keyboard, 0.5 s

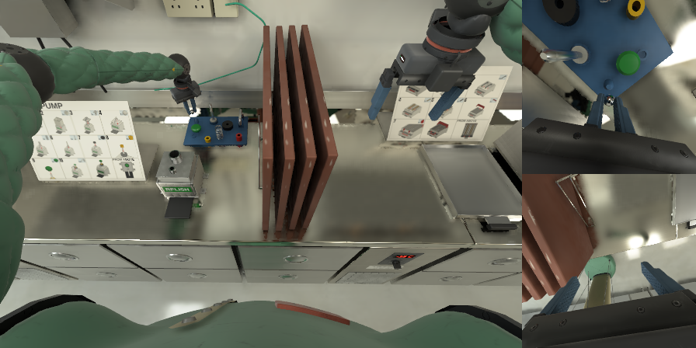R 279 305 361, 0 100 0, 100 0 -2, 110. L -314 698 843, 0 100 0, -81 0 -58, 18. Base. Camera 1650, 0 82 58, 100 0 0

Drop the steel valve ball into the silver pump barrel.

R> a1 r1 s1 L> d4 r60 s99 x18
